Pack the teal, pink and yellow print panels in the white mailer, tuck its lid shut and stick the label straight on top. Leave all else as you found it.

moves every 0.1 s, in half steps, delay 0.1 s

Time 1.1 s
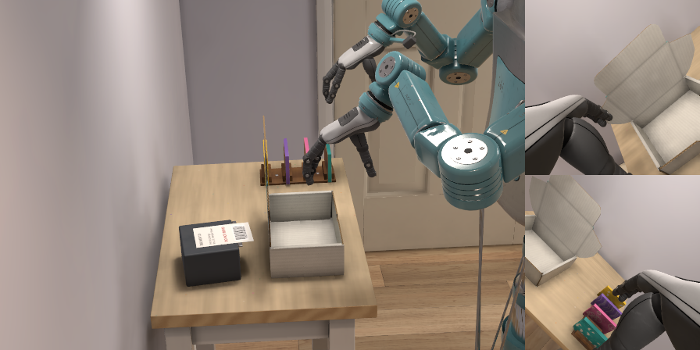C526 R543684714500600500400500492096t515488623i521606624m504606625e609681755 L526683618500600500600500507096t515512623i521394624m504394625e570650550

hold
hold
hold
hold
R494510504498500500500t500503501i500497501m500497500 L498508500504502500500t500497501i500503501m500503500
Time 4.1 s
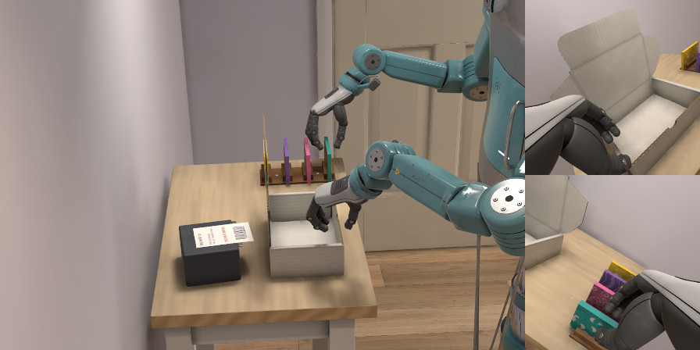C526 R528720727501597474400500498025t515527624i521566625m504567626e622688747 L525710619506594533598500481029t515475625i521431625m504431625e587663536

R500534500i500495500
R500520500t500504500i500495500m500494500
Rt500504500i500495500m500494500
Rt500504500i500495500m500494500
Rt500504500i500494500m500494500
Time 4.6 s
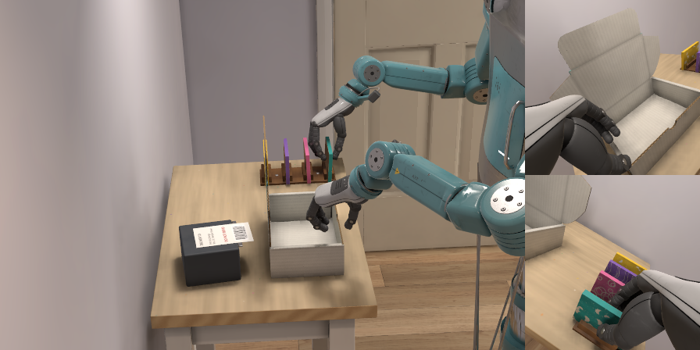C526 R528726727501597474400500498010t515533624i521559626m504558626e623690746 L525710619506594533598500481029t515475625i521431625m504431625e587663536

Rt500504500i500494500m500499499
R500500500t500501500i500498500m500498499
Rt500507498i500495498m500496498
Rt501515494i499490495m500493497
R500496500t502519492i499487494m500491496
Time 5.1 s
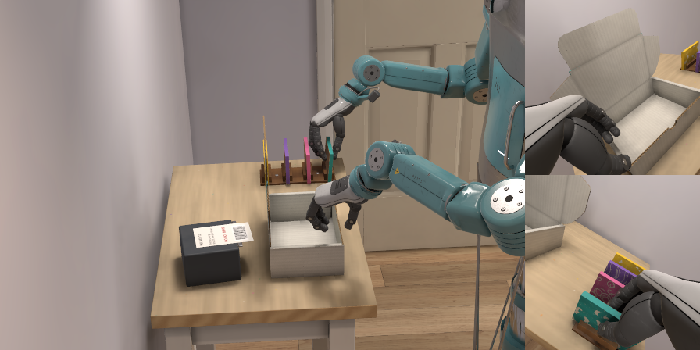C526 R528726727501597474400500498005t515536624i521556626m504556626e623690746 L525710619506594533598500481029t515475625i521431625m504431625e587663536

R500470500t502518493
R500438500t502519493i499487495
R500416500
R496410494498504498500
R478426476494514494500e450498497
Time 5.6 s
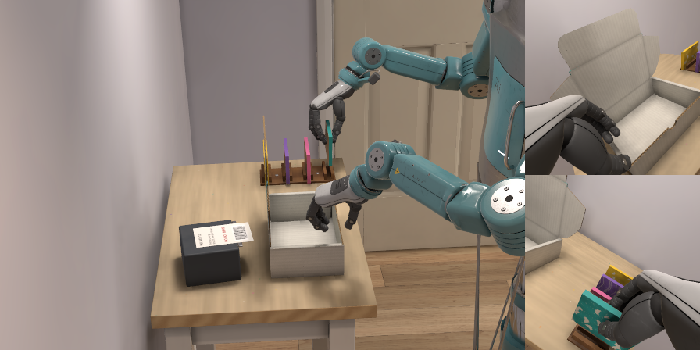C526 R528712727501597474400500498003t515536624i522555625m503555626e621688749 L525710619506594533598500481029t515475625i521431625m504431625e587663536

R459450453490526490500
R441474435486536486500
R435490425484542484500
R435498421482544484500
R439500417482546484500
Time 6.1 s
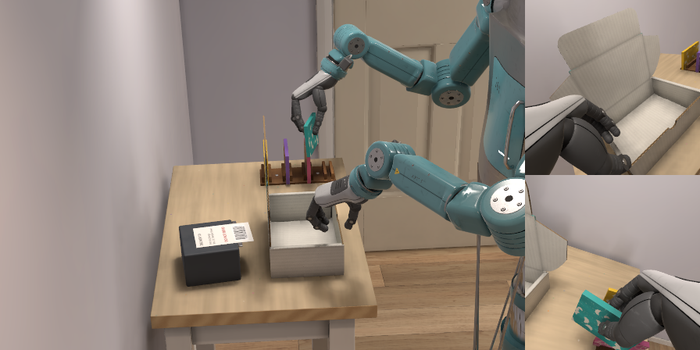C526 R515703712503593463404513526003t515536624i522555625m503555626e603689741 L525710619506594533598500481029t515475625i521431625m504431625e587663536

R455502415482546482500
R473502414482546482500
R491504414482546482500
R503504414482548482500e477500440
R509504414484548482500e478494466
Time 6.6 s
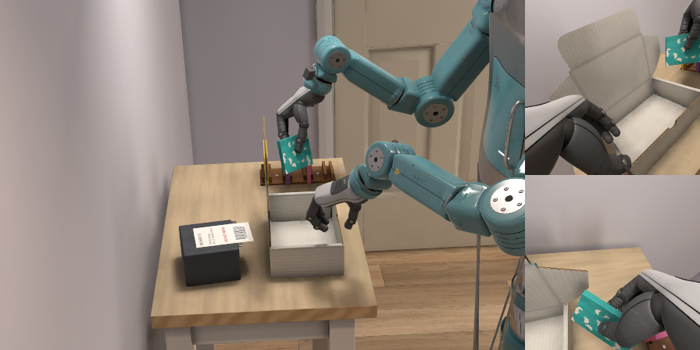C526 R507703688499585448427535559003t515536624i522555625m503555626e587691719 L525710619506594533598500481029t515475625i521431625m504431625e587663537

R511504414484546482500e474490476
R511506414482546482500e474488474
R511508412480546482500e474486470
R509510408482546482500e472484462
R507514404482546482500e471482458
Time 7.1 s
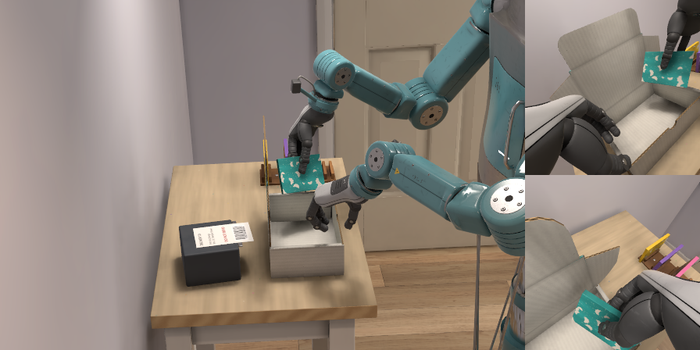C526 R510705665487578438464555576003t515536624i522555625m503555626e581688710 L525710619506594533598500481029t515475625i521431625m504431625e587663536

R501518406484542484500e470478460
R499520414486538486500e472476464
R499516436488528490500e478478474 L500500500
R499510458492518494500e484484486
R500504480496508496500e490492494
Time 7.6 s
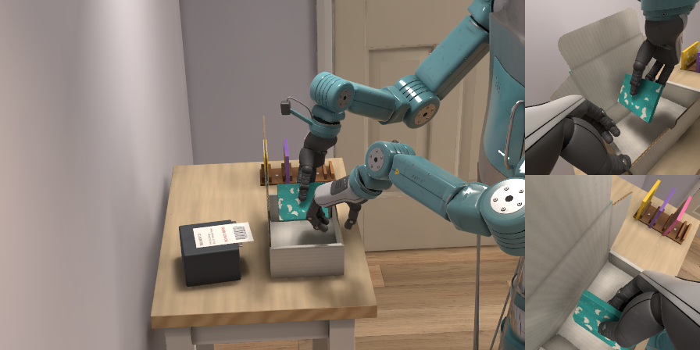C526 R509709644476572435496566575003t515536624i522555626m503555626e574683700 L525710619506594533598500481029t515475625i521431625m504431625e587663536

hold
R500500500
hold
R500504500
R500524496
R500546492500500502500
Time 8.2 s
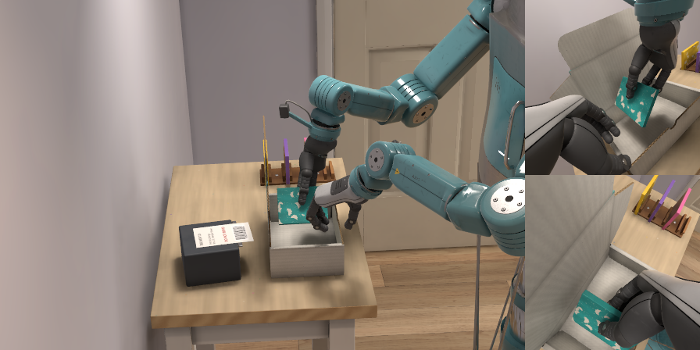C526 R509710642475572435499567574003t515536624i522555626m503555626e572682700 L525710619506594533598500481029t515475625i521431625m504431625e587663536

R500558490
R500560490
R500554490498500502500
R500544492
R500534494
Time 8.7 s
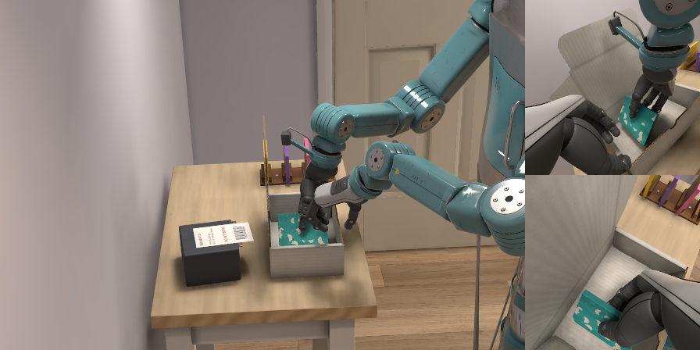C526 R509724639474571434498567574003t515536624i522555626m503555626e576685698 L525710619506594533598500481029t515475625i521431625m504431625e587663536

R500524496t501514495i499490496m501494498
R500512500t500505499i499496499m500498500
R500504504t500499500i500501500m500501500
R500500506t500499500i500501500m500501499
Rt500498500i500502500m500502499
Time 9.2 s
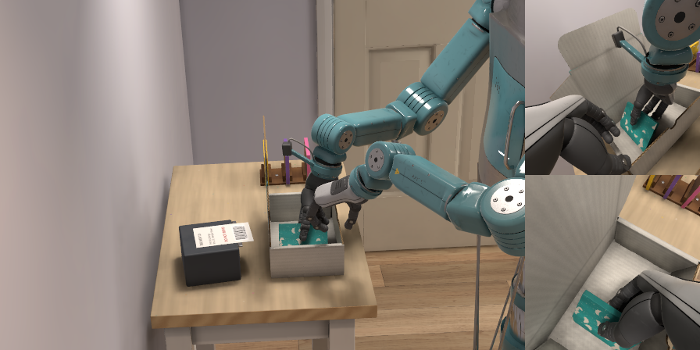C526 R509729639474571434497568574006t515535624i521556626m503556626e578686697 L525710619506594533598500481029t515475625i521431625m504431625e587663536

Rt500498500i500502500m500502500
Rt500495500i500507500m500507500
Rt500493500i500509500m500509500
Rt500495500
Rm501504500
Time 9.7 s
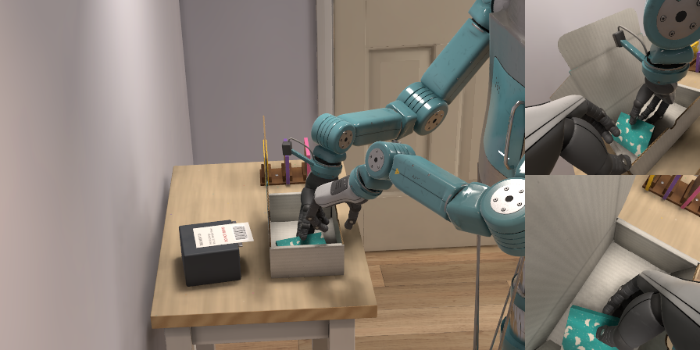C526 R509729639474571434497568574020t515529624i521564626m503565626e578686698 L525710619506594533598500481029t515475625i521431625m504431625e587663536

hold
hold
R500504514508500500500
R500506530516500498500
R500506538518500498500e490492516
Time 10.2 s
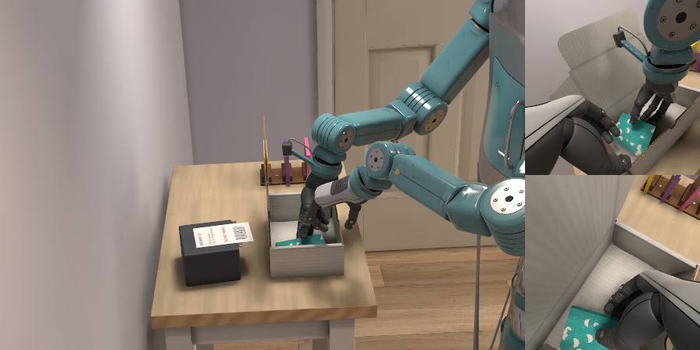C526 R509729641474573437498565576024t515527624i521566626m504567626e578686698 L525710619506594533598500481029t515475625i521431625m504431625e587663536

R500506538518500498500
R500500536518498500500
R502490534518496500500
R504458528514488504500
R504424522510478506500e484486536
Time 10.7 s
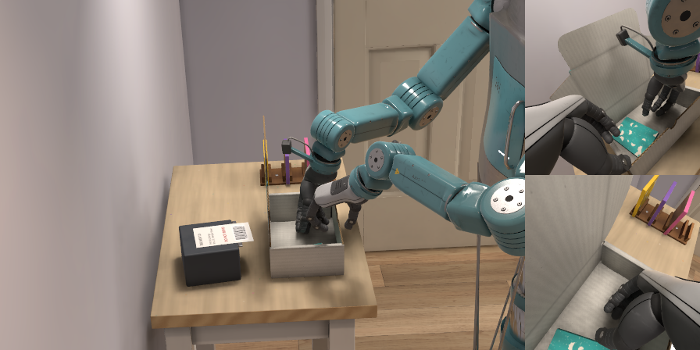C526 R509729651476583449496551586024t515527624i521567626m504567626e576684702 L525710619506594533598500481029t515475625i521431625m504431625e587663536

R506408524508470508500e471472556
R506412534510464510500e471468566
R505436552512456512500e487474578
R505460566512452512500
R505480576514450512500
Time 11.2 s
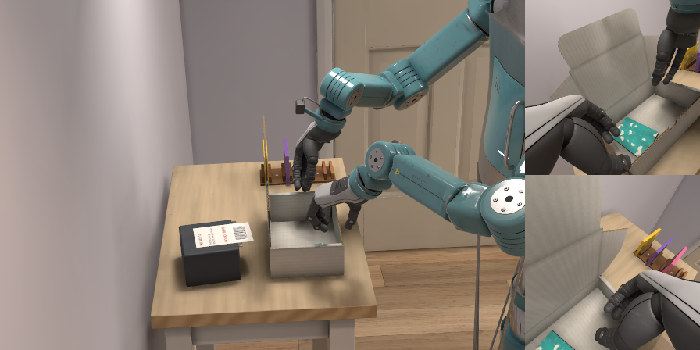C526 R511709661484585451464541584024t515527624i521567626m504567626e571679717 L525710619506594533598500481029t515475625i521431625m504431625e587663536

R505490580514450514500
R505494582514450514500
R505494582514450514500
R505494580514448514500
R503496582512448514500
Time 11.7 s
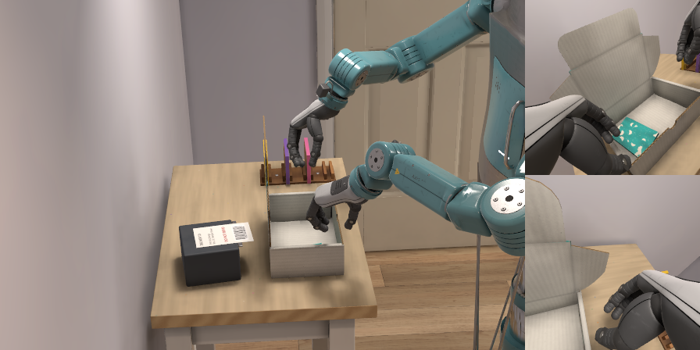C526 R513706683494590457425524562024t515527624i521567626m504567626e578673742 L525710619506594533598500481029t515475625i521431625m504431625e587663536

R503500588512450514500
R505506596514450514500
R507512600514452514500
R507518602512456512500
R505522598510460512500
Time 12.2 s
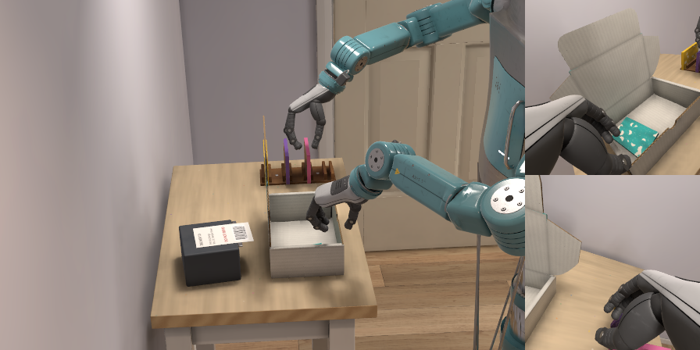C526 R515708708500595467403508523024t515527624i521567626m504567626e593660765 L525710619506594533598500481029t515475625i521431625m504431625e587663536

R505522590510464510500
R503516568508472508500
R501510546506482506500
R500504522
R500502506
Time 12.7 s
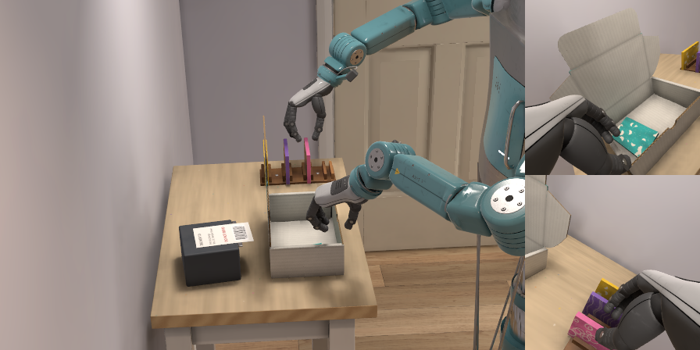C526 R516712726501597474400500499024t515527624i521567626m504567626e602649773 L525710619506594533598500481029t515475625i521431625m504431625e587663536

R500500500500498500500
hold
R500500500500500500500
R500504500
R500520498
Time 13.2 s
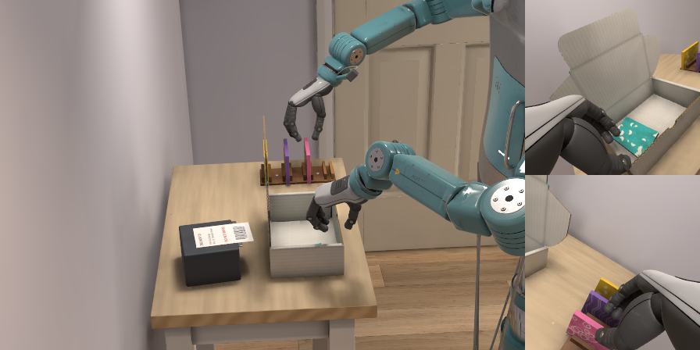C526 R516713727501597474400500498024t515527624i521567626m504567626e602648773 L525710619506594533598500481029t515475625i521431625m504431625e587663536

R502536500
R502544500
R500544500t500504500i500495499m500496499
R500542500t500506500i500493499m500494499
R502536500m500495500
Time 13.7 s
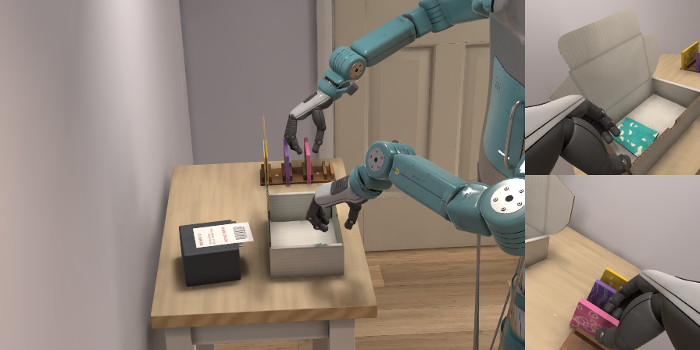C526 R516722727501597474400500498020t515529624i521564625m504565625e601652772 L525710619506594533598500481029t515475625i521431625m504431625e587663536

R500520500t500505500i500495500m500496500
Rt500504500i500496500m500496500
Rt500504500i500496500m500495500
Rt500504500i500495500m500495500
Rt500499500i500501500m500495500
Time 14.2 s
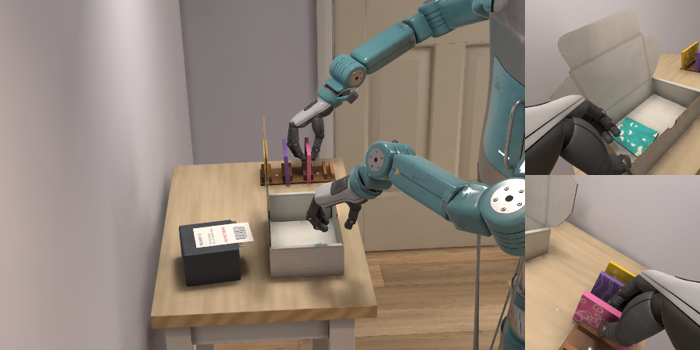C526 R516726727501597474400500498007t515535625i521557625m504558625e601655771 L525710619506594533598500481029t515475625i521431625m504431625e587663536

Rt500504499i499498499m500499499
Rt501512496i499494497m500498498
Rt502520493i499489496m500496497
Rt502520492i499488495m500494497
R500496500t502518493
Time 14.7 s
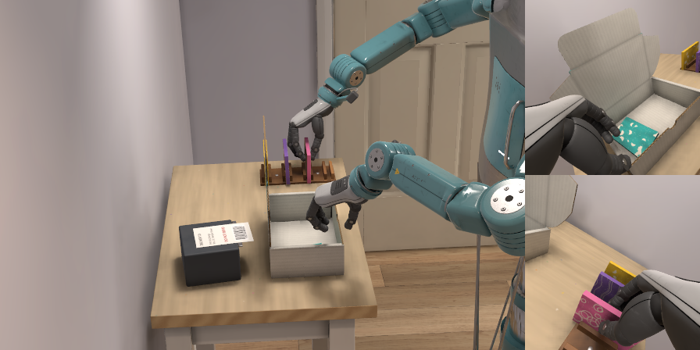C526 R516726727501597474400500498004t515538624i521556625m504557625e601655771 L525710619506594533598500481029t515475625i521431625m504431625e587663536

R500468500i499487495
R500434500
R500410498
R496406490498506498500
R484428466492520492500
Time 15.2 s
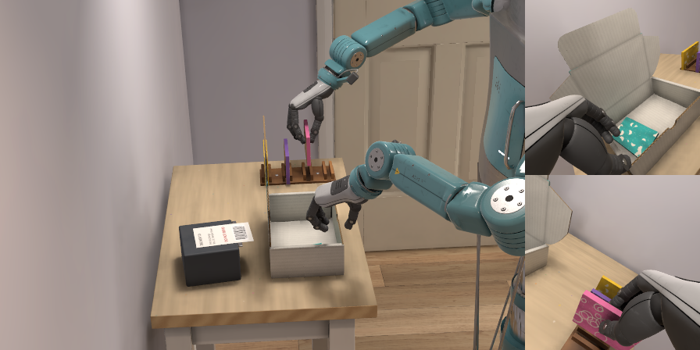C526 R516711726500597474400500498004t515538624i520556625m504557625e602649773 L525710619506594533598500481029t515475625i521431625m504431625e587663536

R475456438486536484500
R467480418482546480500e439552455
R465492408480552480500e429558441
R471500406480552480500e431556433
R479502406480552480500
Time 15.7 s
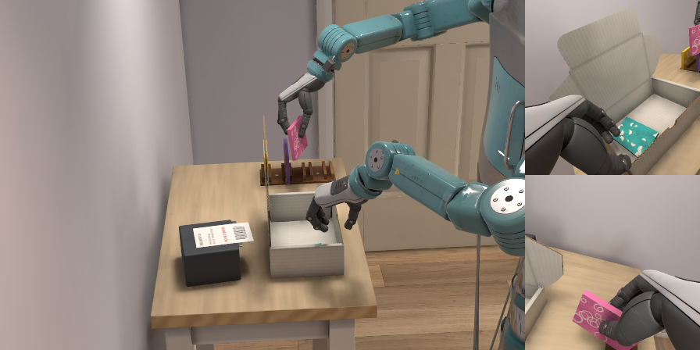C526 R509703707503592460407517534004t515538624i520556625m504557625e591657765 L525710619506594533598500481029t515475625i521431625m504431625e587663536

R491504408480552480500
R503506410482550480500
R509506410482550482500
R511506408482550482500
R513506408480550480500
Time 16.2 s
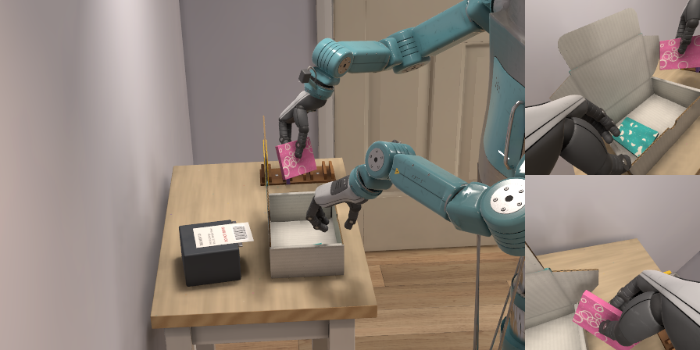C526 R508704682496583445436540566004t515538624i520556625m504557625e577669746 L525710619506594533598500481029t515475625i521431625m504431625e587663536

R513506408480550480500
R511510404482550482500e475522410
R507516400482548482500
R503520400484544482500
R501522406484540484500
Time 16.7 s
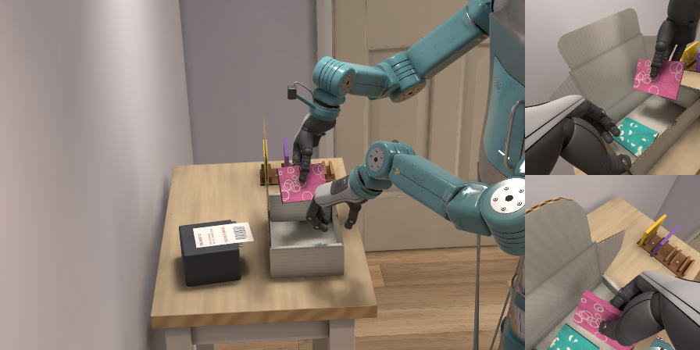C526 R510706656482575436478560577004t515538624i520556625m504557625e570676722 L525710619506594533598500481029t515475625i521431625m504431625e587663537

R499516428488530488500
R499512454492520492500
R498506478496510496500
hold
hold
